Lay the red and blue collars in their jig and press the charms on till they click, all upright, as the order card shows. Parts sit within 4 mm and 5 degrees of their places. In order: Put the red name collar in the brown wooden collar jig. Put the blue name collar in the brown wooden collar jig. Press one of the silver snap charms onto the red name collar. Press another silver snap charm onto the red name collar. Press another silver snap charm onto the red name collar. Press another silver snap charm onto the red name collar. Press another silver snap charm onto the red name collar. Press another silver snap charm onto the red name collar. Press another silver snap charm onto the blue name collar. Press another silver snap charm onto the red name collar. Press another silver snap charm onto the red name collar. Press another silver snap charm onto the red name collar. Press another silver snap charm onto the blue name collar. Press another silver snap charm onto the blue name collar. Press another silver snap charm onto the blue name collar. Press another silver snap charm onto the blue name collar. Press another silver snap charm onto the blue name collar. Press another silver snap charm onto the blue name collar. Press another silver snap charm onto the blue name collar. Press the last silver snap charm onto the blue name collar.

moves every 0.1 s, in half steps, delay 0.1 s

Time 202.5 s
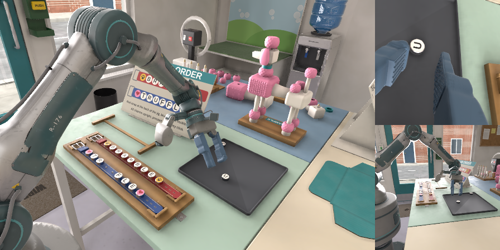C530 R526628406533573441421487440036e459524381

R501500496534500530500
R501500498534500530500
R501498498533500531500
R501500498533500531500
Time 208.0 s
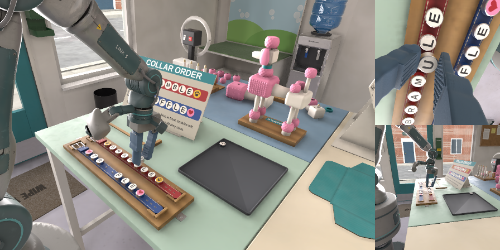C530 R461625405490599487434484427022e431498351

R382500502499498502500
R394504503
R431520502
R469530500501500504500
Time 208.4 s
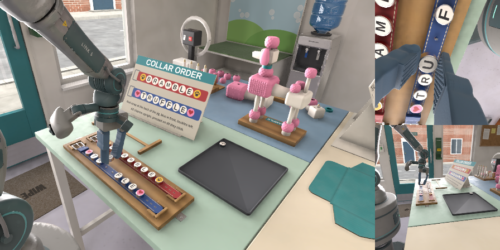C530 R440627405490599487434484426022e424497349

R494524500
hold
R499498498
hold
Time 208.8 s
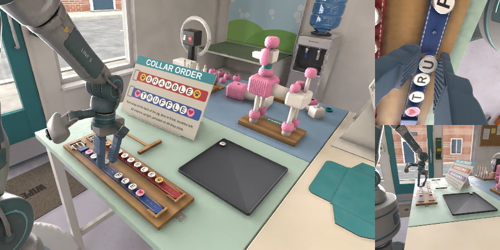C530 R439630405489598487435483426022e425497351

hold
R501508498497500503500
R499516496495500505500
R499516498
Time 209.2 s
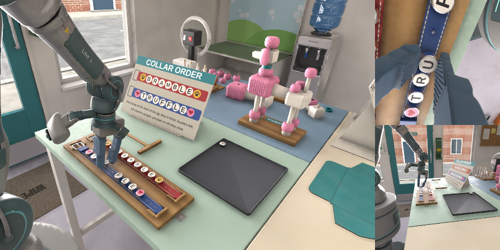C530 R439632405487598485435480427022e426498354

R501512498
R501514498
R501516498
R501516498
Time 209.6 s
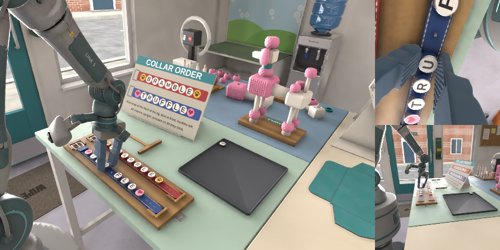C530 R439634405487598485435480427022e427499356

hold
R501508498
R501502496
R501498496
R499494496
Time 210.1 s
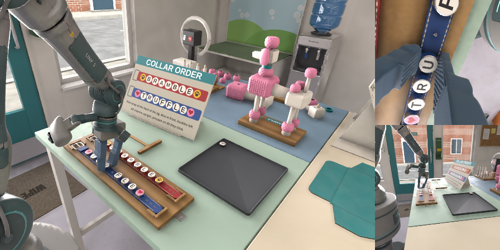C530 R439634405487598485435480427022e427499355

hold
R499494498
hold
hold
hold
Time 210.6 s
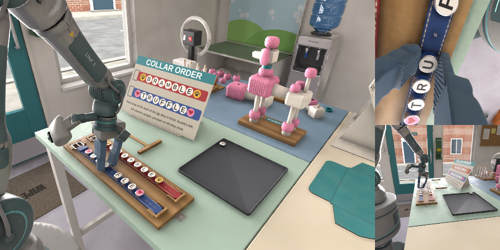C530 R439633405486598485435480427023e426499355

hold
R501496498
R502496499
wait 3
R499498498501500498500
R501500498501500498510
